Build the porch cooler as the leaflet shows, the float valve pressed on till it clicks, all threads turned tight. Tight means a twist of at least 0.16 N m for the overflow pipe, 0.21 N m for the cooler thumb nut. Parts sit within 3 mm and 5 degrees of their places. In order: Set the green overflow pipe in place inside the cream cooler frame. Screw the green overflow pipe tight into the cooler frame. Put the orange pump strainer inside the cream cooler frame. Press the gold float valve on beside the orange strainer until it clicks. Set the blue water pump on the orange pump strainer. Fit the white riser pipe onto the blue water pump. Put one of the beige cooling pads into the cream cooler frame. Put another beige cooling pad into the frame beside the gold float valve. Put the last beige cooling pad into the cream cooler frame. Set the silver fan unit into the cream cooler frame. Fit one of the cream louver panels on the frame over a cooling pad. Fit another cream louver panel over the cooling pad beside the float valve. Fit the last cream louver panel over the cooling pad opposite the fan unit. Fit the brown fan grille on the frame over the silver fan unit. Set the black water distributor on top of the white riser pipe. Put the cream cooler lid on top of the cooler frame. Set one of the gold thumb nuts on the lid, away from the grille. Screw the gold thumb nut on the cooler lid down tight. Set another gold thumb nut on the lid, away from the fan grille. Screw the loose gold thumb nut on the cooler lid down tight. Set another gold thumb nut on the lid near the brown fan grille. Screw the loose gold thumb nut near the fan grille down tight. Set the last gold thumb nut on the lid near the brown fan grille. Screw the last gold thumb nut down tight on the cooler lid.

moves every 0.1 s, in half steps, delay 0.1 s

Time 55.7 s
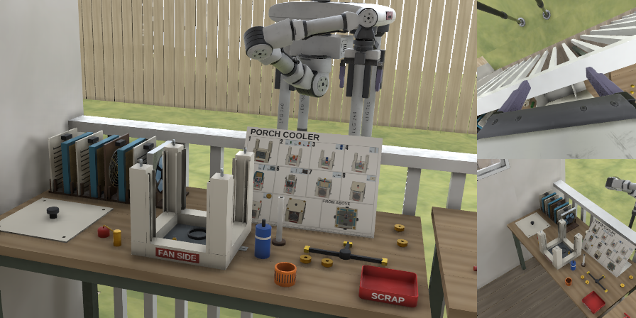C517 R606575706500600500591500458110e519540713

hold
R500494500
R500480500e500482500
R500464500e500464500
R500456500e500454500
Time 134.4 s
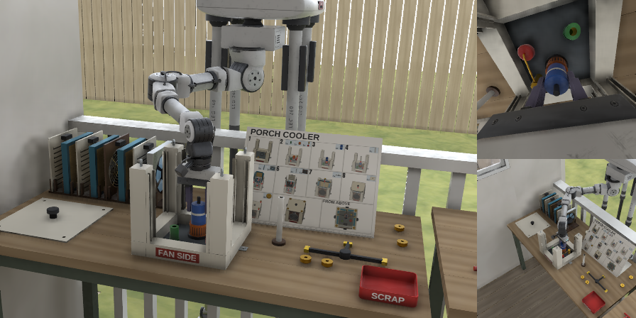C517 R478650602500600501404500527042e442577685

hold
hold
hold
R500500500500500500510
R500500500500500500508
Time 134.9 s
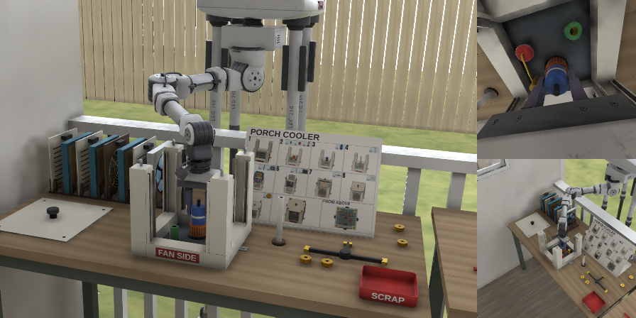C517 R478652603500600500404500527042e442577685

hold
hold
hold
hold
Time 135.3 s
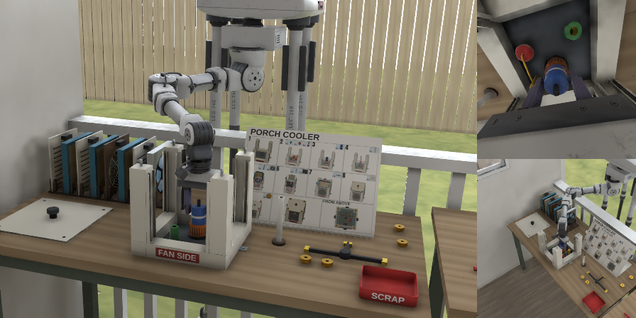C517 R478652603500600500404500527050e442577685

hold
R500470500
R503438499
R509400500
R521382498500500500483
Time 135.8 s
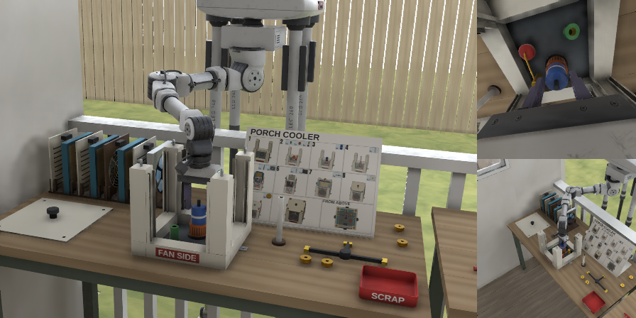C517 R478646602500600500404500527050e441574685

R539374496
R562382493
R587400491
R605418490
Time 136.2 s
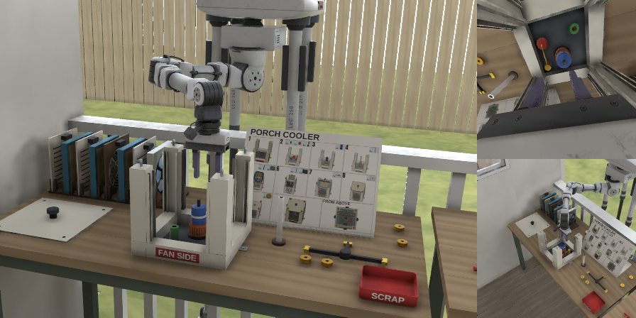C517 R485622602500600500404500527050e444562683

R619440488
R628458487
R635482486
R631504486
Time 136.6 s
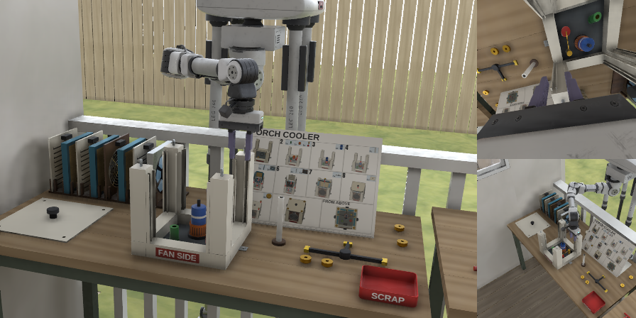C517 R509608599500600500404500527033e456555673

R610544488
R586578490500500500500
R551592494e528554475
R523582497
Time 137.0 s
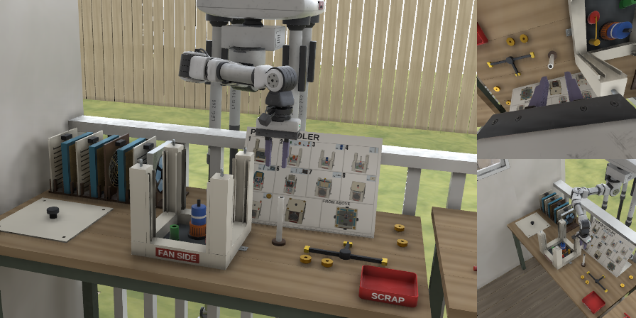C517 R532615597499600500404499527033e471558664

R504556500
R500530500
R500512500
R500506500
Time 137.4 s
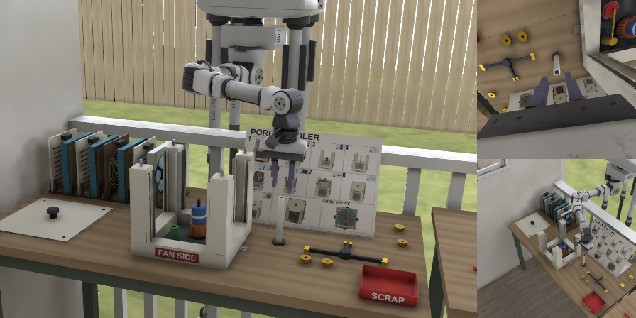C517 R535627597499600500404499527033e472565662

hold
hold
hold
R499524502
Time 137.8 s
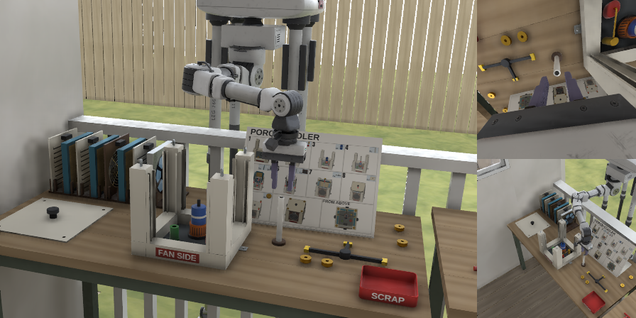C517 R535629597499600500404499527033e472565662

R499548502
R497562501
R498556499
R500540500
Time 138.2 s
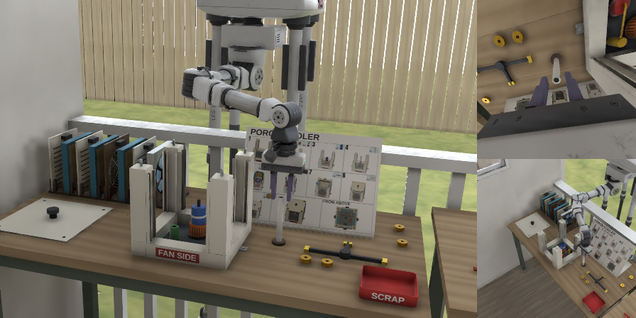C517 R535638597499600500404499527033e472569662

R502524501500500500467
R500512500
hold
hold
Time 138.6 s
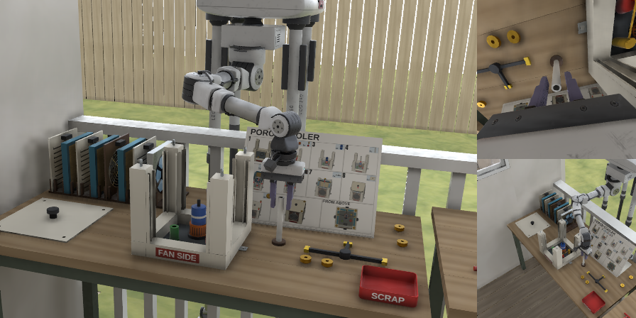C517 R535643597499600501404499527033e472572661

R500500500
hold
hold
hold
R500474500
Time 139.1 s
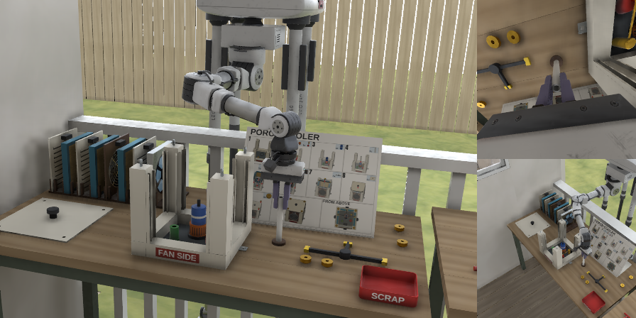C517 R535643597499600500404499527015e472572661

R500444500
R500408500
R496390500
R473388501
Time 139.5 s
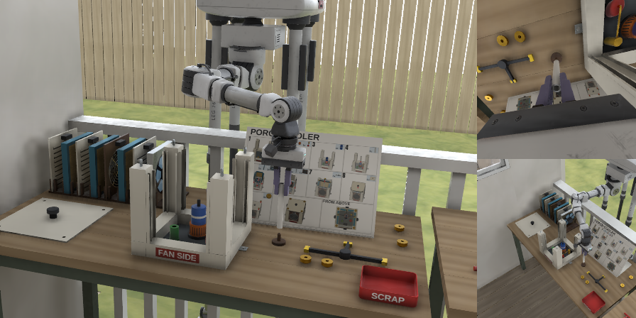C517 R535630597499600500404499527015e472567662

R446402504
R413432509
R389458514
R375474514
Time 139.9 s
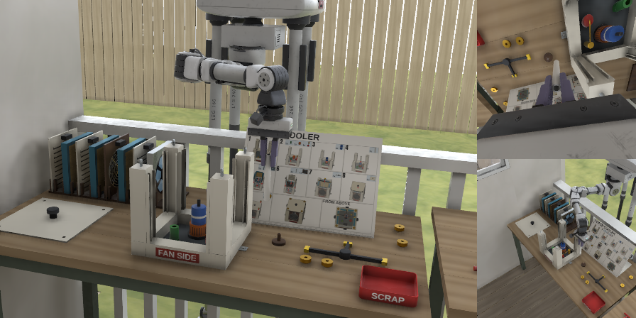C517 R522612598500600500404499527015e465557666

R373476514
R374478512
R376480513
R388484511
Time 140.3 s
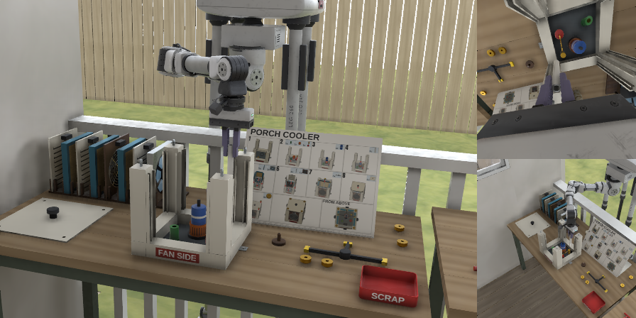C517 R499608600500600500404500527015e451554677

R404492510
R436514506
R463536503
R487538501
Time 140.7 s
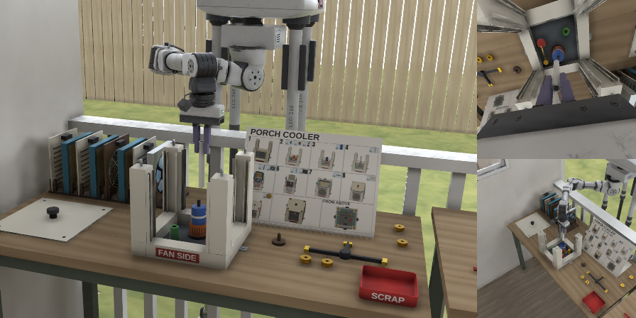C517 R479607602500600501404500527015e443554685

R496524500
R500510500
R500506500
hold
